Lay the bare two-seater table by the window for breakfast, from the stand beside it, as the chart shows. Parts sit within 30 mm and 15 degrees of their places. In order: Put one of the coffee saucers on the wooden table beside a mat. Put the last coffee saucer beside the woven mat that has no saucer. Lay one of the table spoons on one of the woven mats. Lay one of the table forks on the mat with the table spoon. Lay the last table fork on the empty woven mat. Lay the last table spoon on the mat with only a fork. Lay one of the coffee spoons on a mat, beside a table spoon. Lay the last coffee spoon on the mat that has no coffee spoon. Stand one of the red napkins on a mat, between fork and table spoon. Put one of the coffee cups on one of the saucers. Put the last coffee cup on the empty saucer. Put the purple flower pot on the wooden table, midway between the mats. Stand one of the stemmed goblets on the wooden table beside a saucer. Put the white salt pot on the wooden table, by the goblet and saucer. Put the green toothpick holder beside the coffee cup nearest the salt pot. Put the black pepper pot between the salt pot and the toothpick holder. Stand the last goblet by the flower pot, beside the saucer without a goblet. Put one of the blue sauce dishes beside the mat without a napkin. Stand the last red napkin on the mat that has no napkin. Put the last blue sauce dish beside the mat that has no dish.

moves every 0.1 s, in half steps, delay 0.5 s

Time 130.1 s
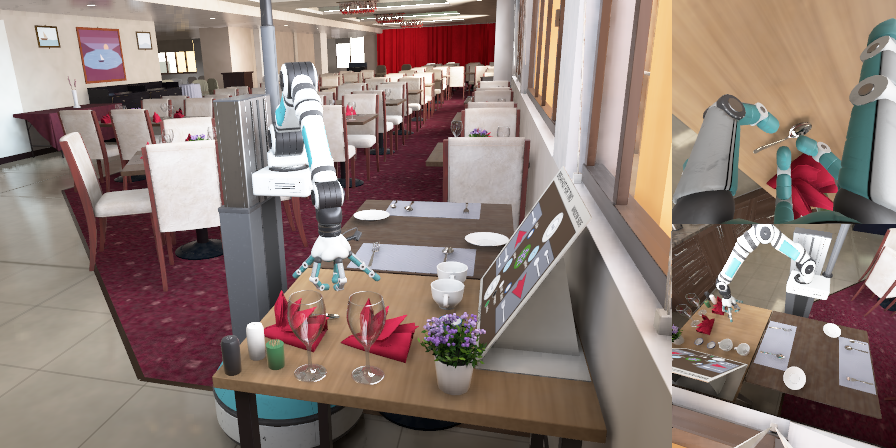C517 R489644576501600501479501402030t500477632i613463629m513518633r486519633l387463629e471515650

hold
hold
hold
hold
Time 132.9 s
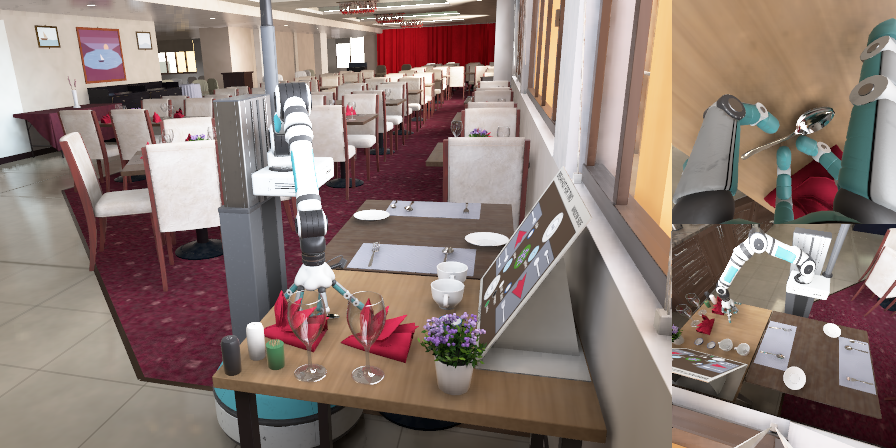C517 R482660571500600500477500403029t500478632i613463629m513518633r486518633l387463629e469527643

Rt500505500m497496500r503496500
Rt500505500m497496500r503496500
Rt500505500m497495500r504496500
Rt500505499m496495500r504495499
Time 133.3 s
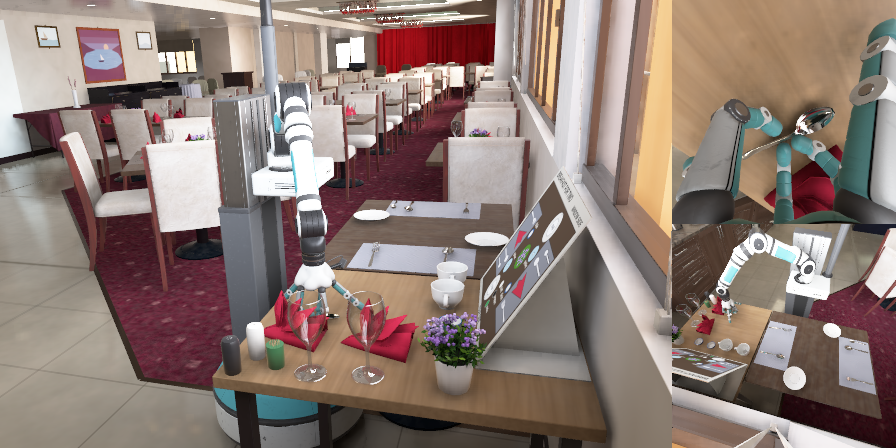C517 R482660571500600500477500403016t500484633i613463629m509513633r490513633l387463629e469527643

Rt500503500r505495501
Rt500502498m497498497r502498497
Rt500504496i498501502m496497495r503497495l502501502
Rt500505495i494502505l506502505
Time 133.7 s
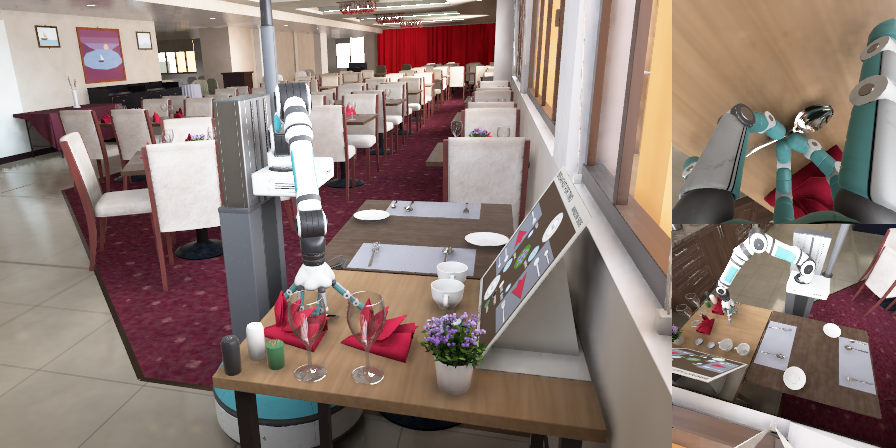C517 R482660571500600500477500403007t500489633i613463629m507509633r493509633l387463629e469527643

Rt500504496i493503506l507503506
Ri494502505m497497497l506502505
R499488502i494502505l506502505
R499472502i494502505l506502505
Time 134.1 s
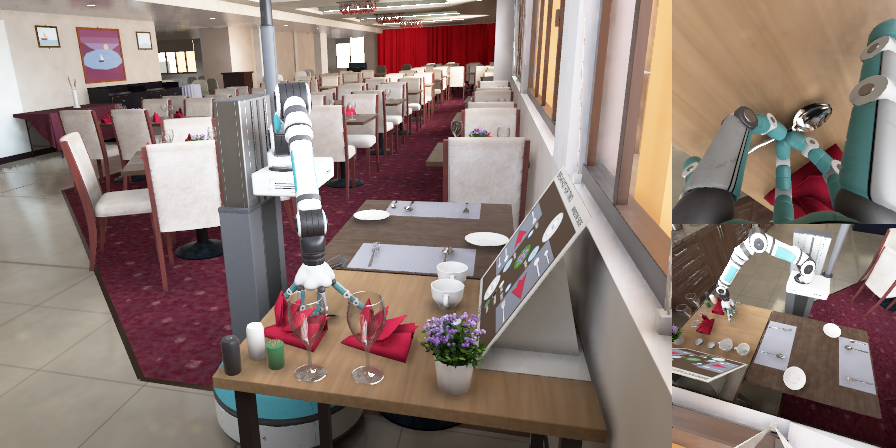C517 R482659571500600500477500403002t500491634i613463629m506506635r494507636l387463629e469527643

R499456502
R499450502i498500501l502501501
R499460502
R499480502i501500499l499500499
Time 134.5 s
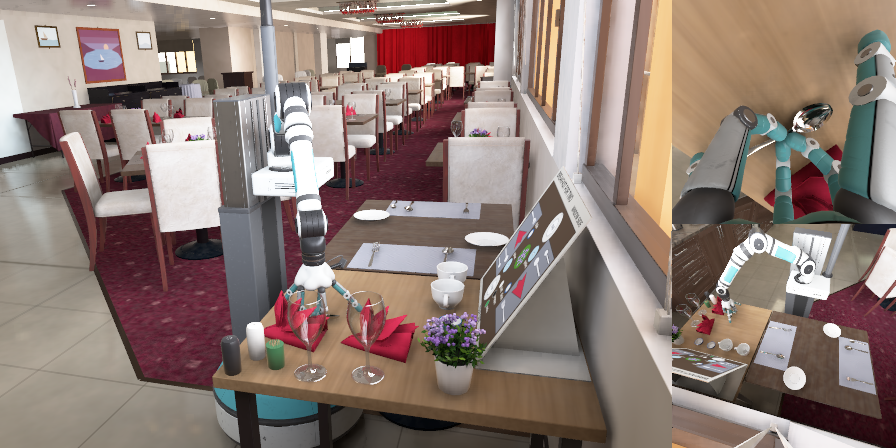C517 R482660571500600500477500403003t500491633i606466635m506506634r493507634l394466635e469526644

Ri503499498
hold
hold
R500496503
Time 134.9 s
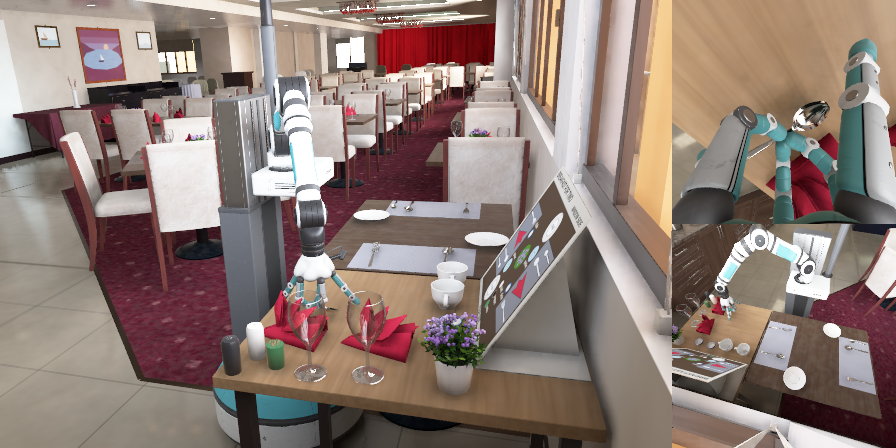C517 R482651571500600500477500403002t500491633i600467640m506506633r493507633l400468640e468521647

hold
hold
hold
R517496514
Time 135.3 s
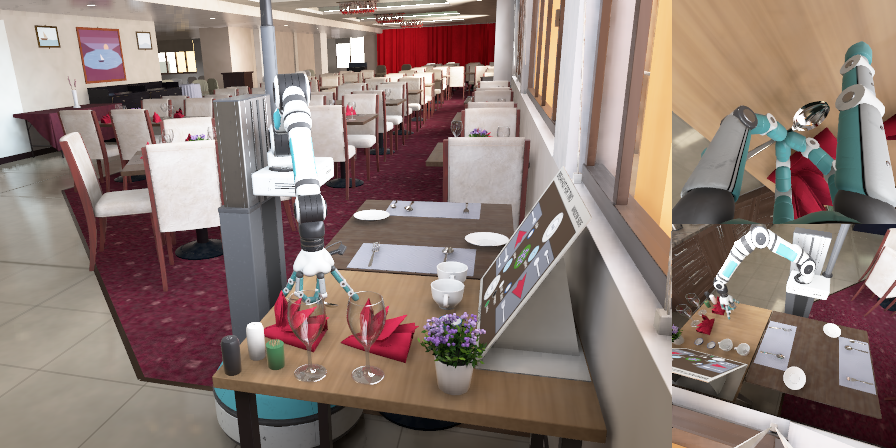C517 R482650571500600500477500403002t500491633i600467640m506506633r493507633l402469642e468520647

R538492529500496500500
R561490545502486501500
R575488556503478503500
R586486562506470502500
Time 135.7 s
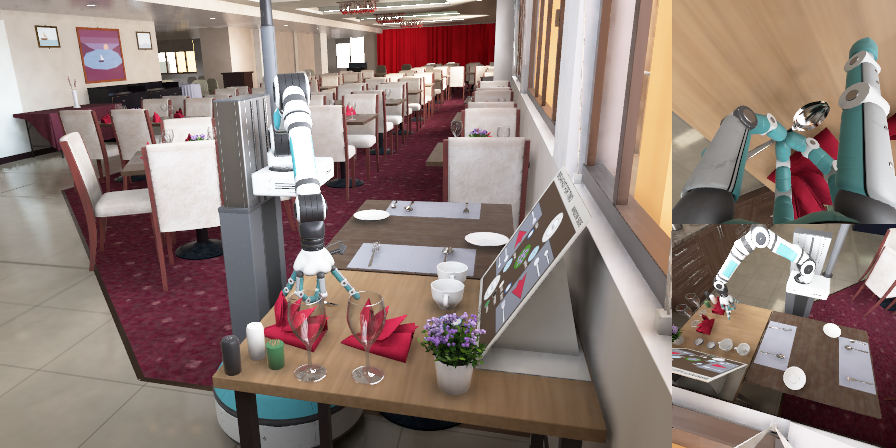C517 R482650571500600500477500403002t500491633i602467639m506506633r493507633l402469642e468520647

R589486565506464502500
R591486566506464502500
R591486566506464502500
R591486566506464502500
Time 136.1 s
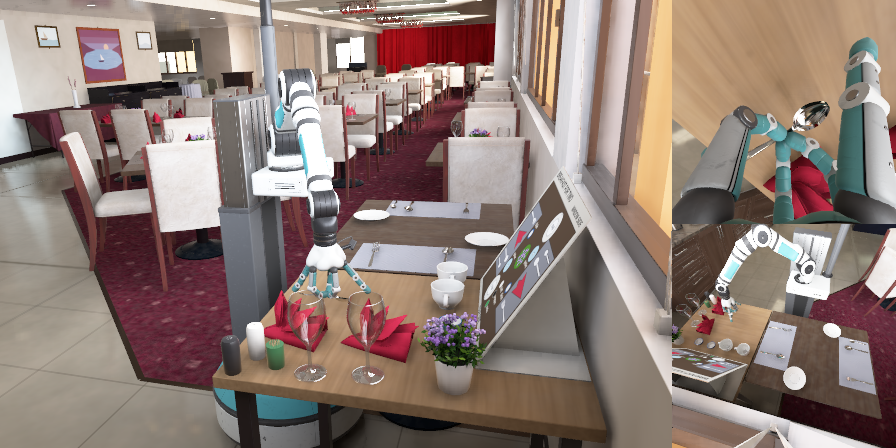C517 R492649578500600501484501401002t500491633i602467639m506506633r493507633l402469642e472517649

R591486566507464504500
R589486568507464504500
R591486566507464501500
R589486565507462501500
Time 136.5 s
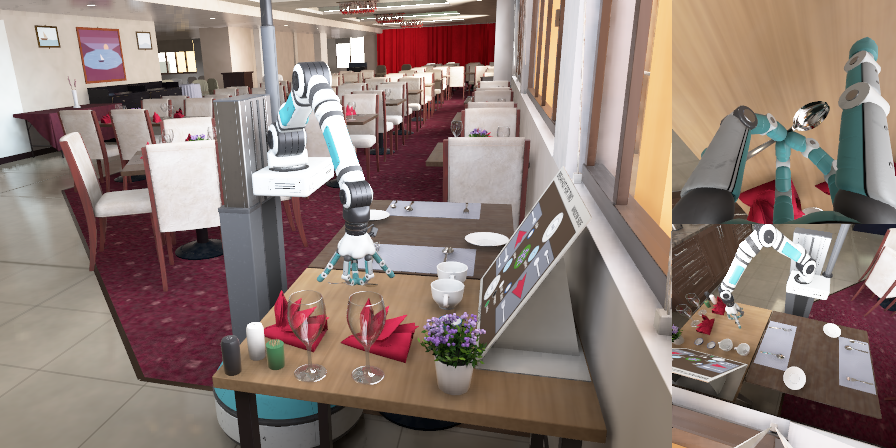C517 R512646592497600505510505401002t500491633i602467639m506506633r493507633l402469642e483513656

R589486565506462502500
R591486566506464502500
R591486566507464504500
R589486568507464504500
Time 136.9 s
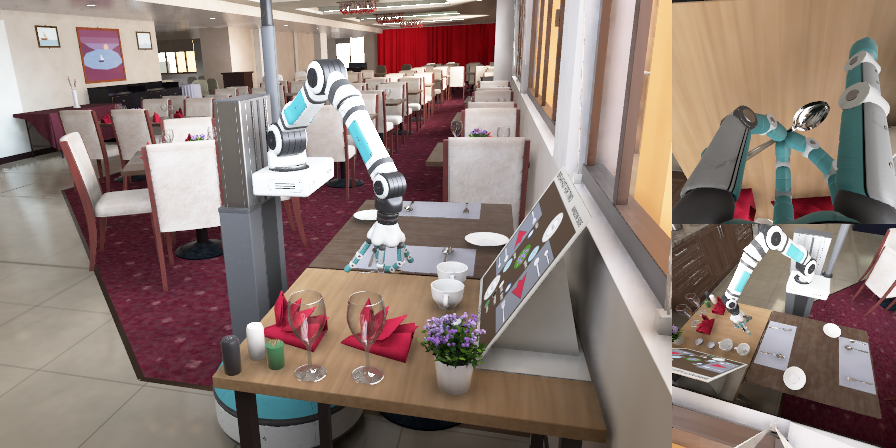C517 R534643608492599508539511409002t500491633i602467639m506506633r493507633l402469642e496512664

R589486565506464502500
R589486565506464502500
R589488565506464505500
R591490566506464505500
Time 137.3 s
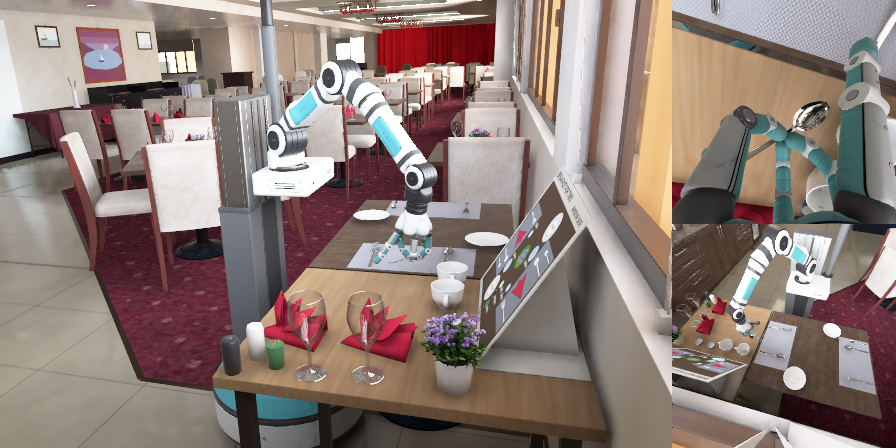C517 R551641620488599509560515422002t500491633i602467639m506506633r493507633l402469642e504513669

R591496566507466504500
R587510564506470502500
R581528559503476503500
R564550548502486501500
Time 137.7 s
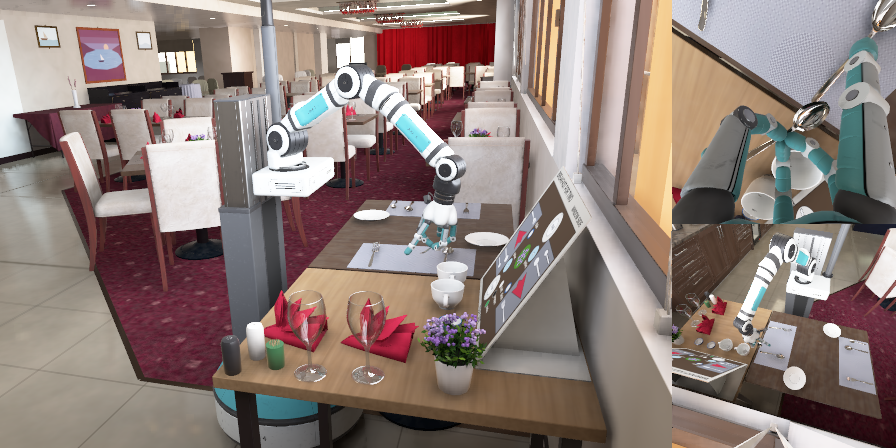C517 R574638636481598509581521445002t500491633i602467639m506506633r493507633l402469642e517519679

R546566535500496500500
R523568519498500499500
R509562508
R502546501
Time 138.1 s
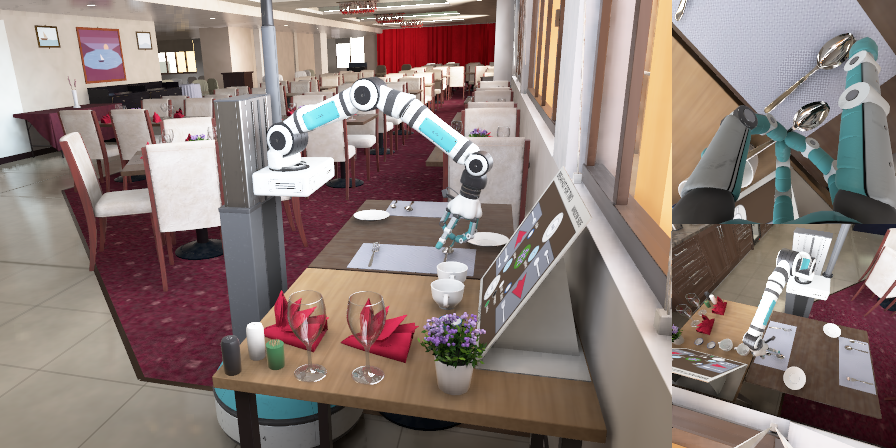C517 R591639648476597508590525464002t500491633i602467639m506506633r493507633l402469642e525527684

R500532500
R497516500
hold
hold
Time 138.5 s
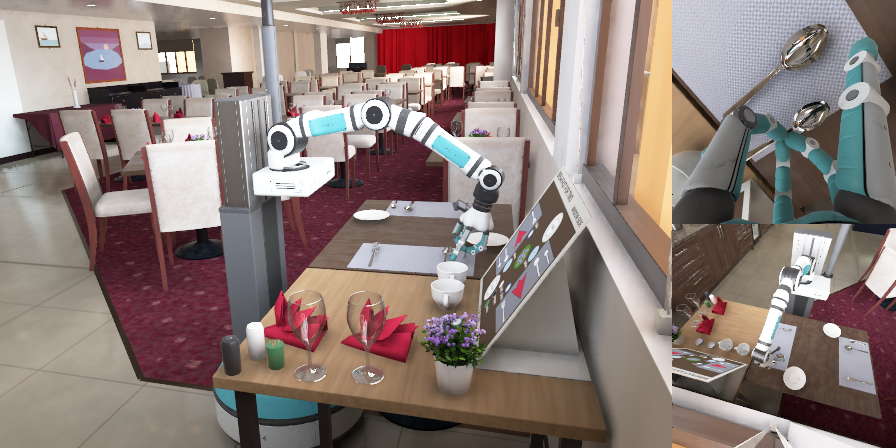C517 R600653655475596507591526467002t500491633i602467639m506506633r493507633l402469642e533543687

hold
hold
hold
R497500497
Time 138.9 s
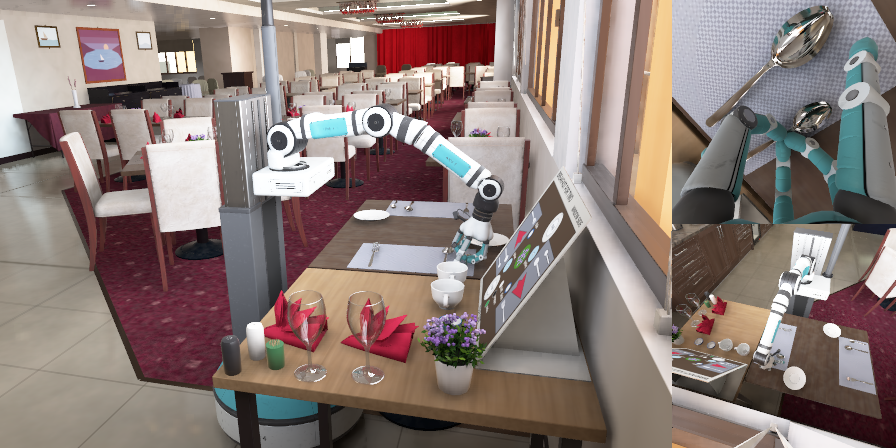C517 R600659655475597507591526467002t500491633i602467639m506505632r493507633l402469642e535548687

hold
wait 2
Rt500502498m499499499r502498498l498499498
Rt500500501m500499500r500499500l499500500
Rt500499500m500501500r500501500
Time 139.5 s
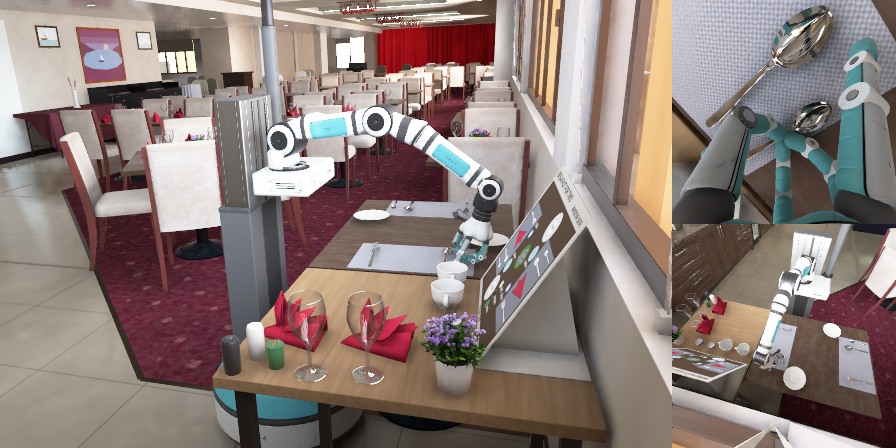C517 R600659655475597507591526467002t500491633i602467639m506505632r493507633l402469642e534548687

Rm500501500r499501500
Rt500498500m501502500r499502500
Rt500498500m501502500
Rt500495500i501500499m503505500r498504500l499499499
Rt500492500i506498495m504507500r496506499l492497494
Rt500492500i505499496m504508500r496507499l490497493
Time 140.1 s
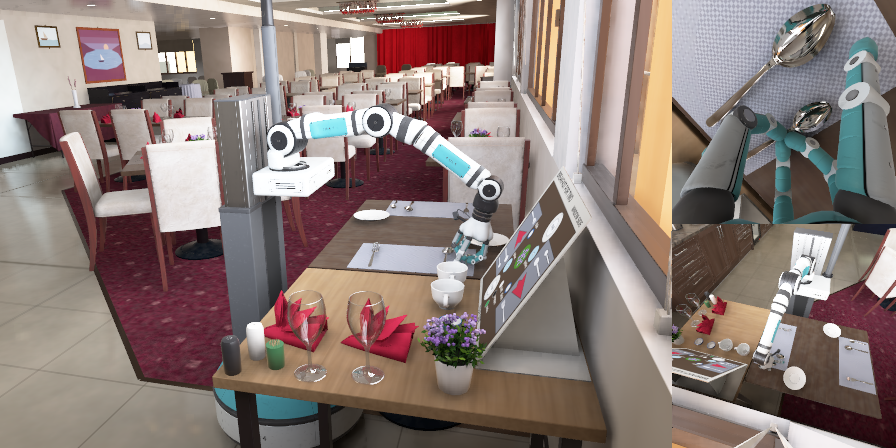C517 R600659654475597507591526467003t500491633i602467639m506505633r493508634l403469642e534548687

Rl491497493
Ri509497492l493498494
Ri509497492r500501500l496499497
Rl494498494
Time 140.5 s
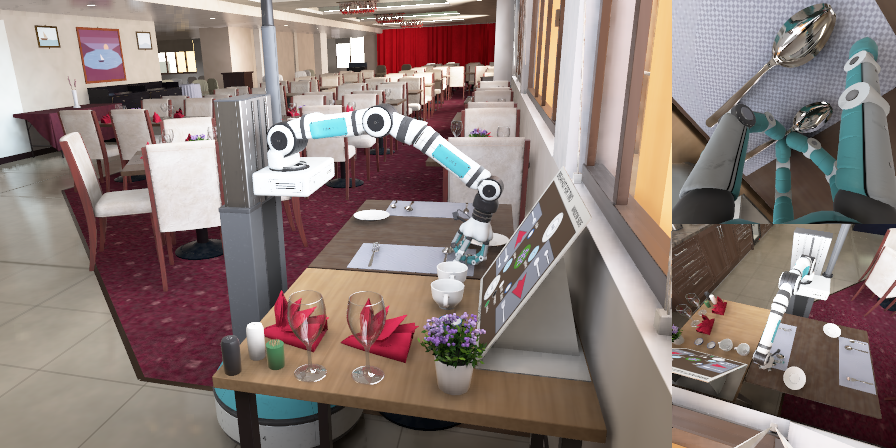C517 R600660654475597507591526467008t500488633i602467639m508508632r492510634l402468641e534548687

Ri507498494l496499496
Ri504499496l497499497
Ri504499496
Ri503499497l499499499
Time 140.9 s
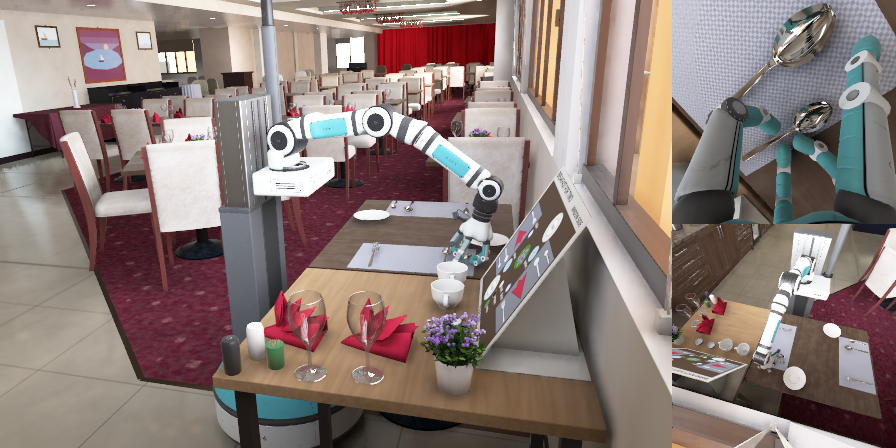C517 R600660654475597507591526467024t500480633i606466636m512515632r488516633l393465634e534548687

R498488499
R504470498
R508458496
R510454498
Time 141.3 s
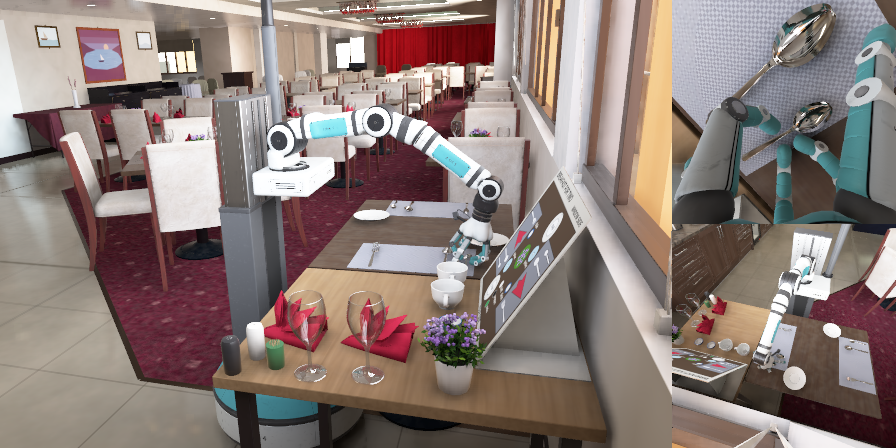C517 R600660654475597507591526467024t500480633i610465632m512516632r488516633l388464630e534548687

R508462496
R501480498
hold
hold
hold
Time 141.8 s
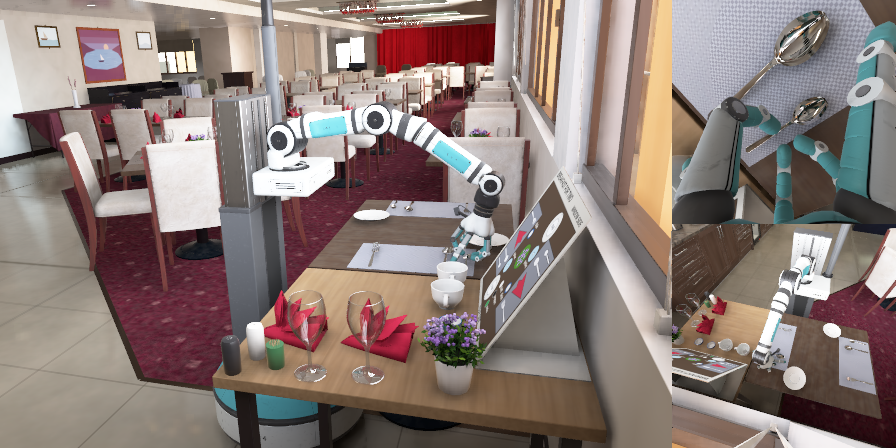C517 R601653654475597507591526467024t500480633i611464631m512516632r488516633l387463629e534545687

Rt500497502m502503502r498502502
Rt500482512m510515512r490514512
Rt500459517m525535518r475535518
Rt500444512m534547513r466547513
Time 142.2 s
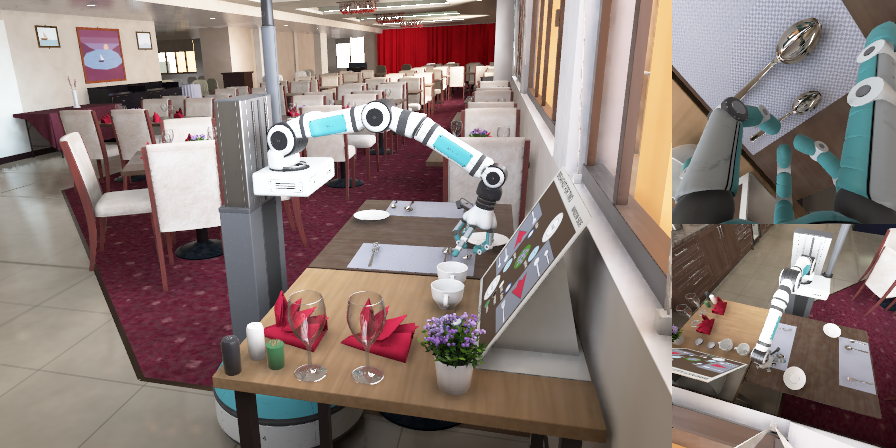C517 R602650654475597507591526467024t500480633i612464631m512516632r488516633l387463629e534544687

Rt500452503m531542503r469542503
Rt500468497m520527496r480527496
Rt500485497
hold
Rt500498499
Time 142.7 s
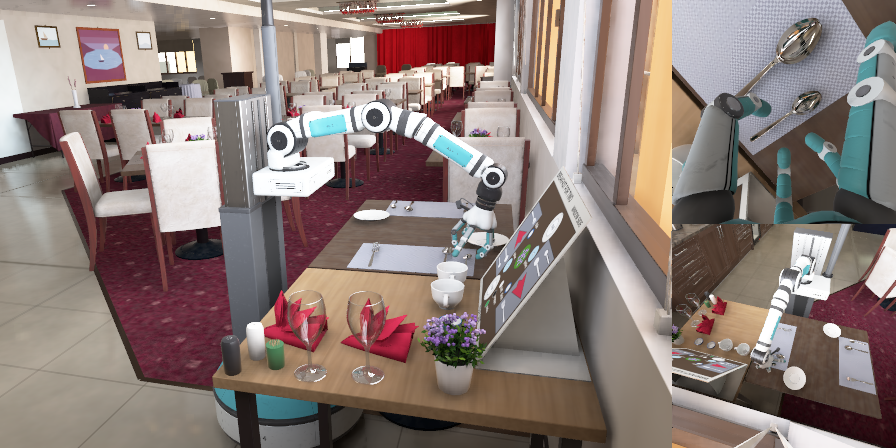C517 R602650654475597507591526467077t500453648i612464631m527537648r473538649l387463629e534544687

R497486497t500506500i501499499m498498500r502498500
R492468494500502500500t500510500m496495500r504495500
R478448482498506499500t500512500m494492500r506492500
R458438466498512499500t500509499m494492499r506492499
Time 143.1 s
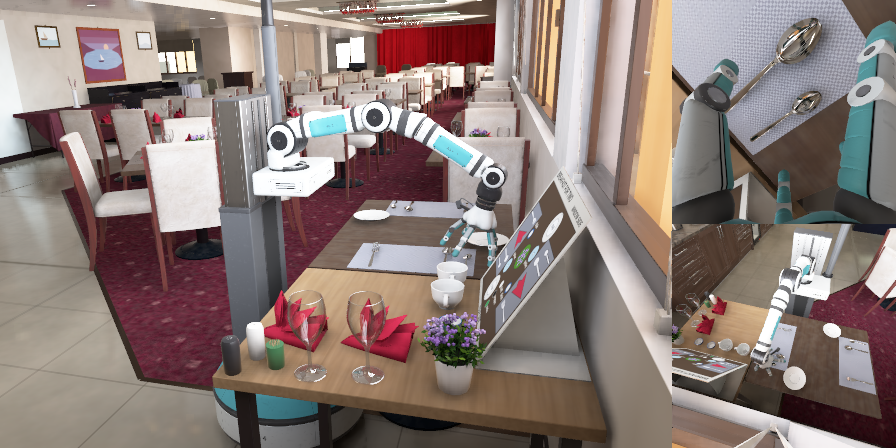C517 R602650654475597507591526467158t500411647i612464630m552572647r448572647l387463629e534544687

R438440449498518496500t500506499m494491499r506492499
R427452438498524496500t500505499m494492499r506492499
R421462433497528497500t500505500m494491500r506492500
R418470430497530497500t500506500m493491500r506491500
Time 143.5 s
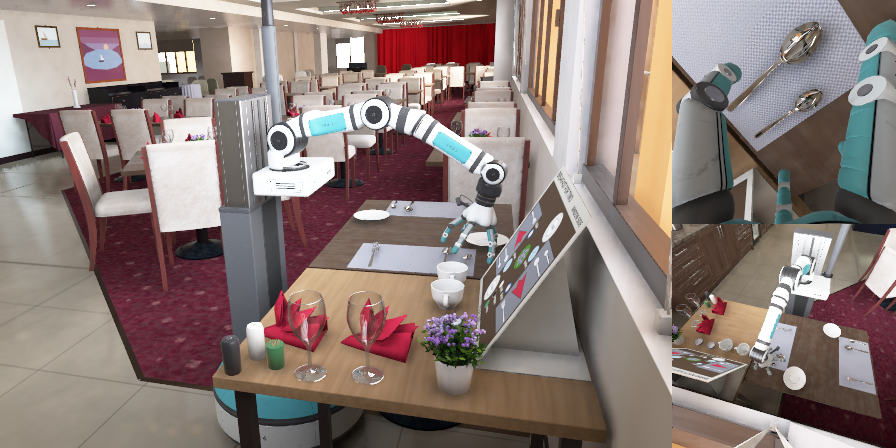C517 R601646653475597507590526466152t500418647i612463630m550569647r450569647l387463629e533542687

R415476430495530496500t500506500m493491500r506491500
R413480429494530498500t500507500m493491500r507491500
R413484429496530499500t500508500m497495500r503496500
R415488428497530497500t500508500m497496500r503496500
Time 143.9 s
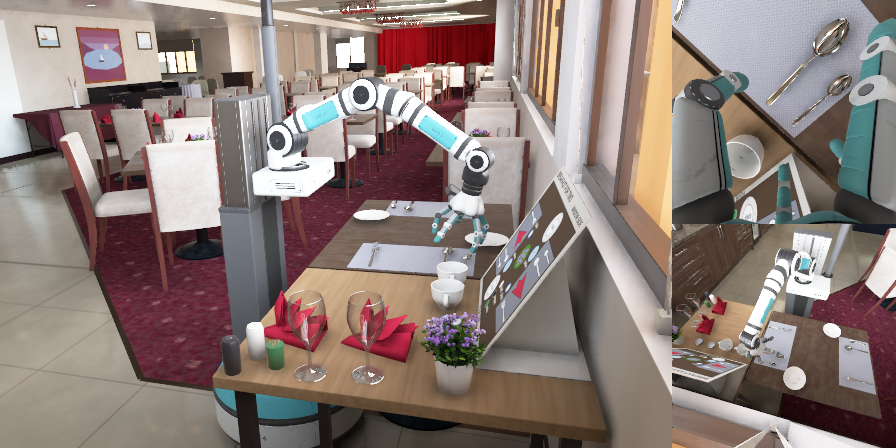C517 R588634641479597509585522452128t500427646i612463630m542558646r458558647l387463629e525527683

R415490428495528496500t500508500r502497500
R413490429494528498500t500498500m498497500r502497500
R415490430494530498500t500507499i498501502m494491499r507490499l504501504
R415490430494530498500t500503500i500500499m500500501r500499500l500501500
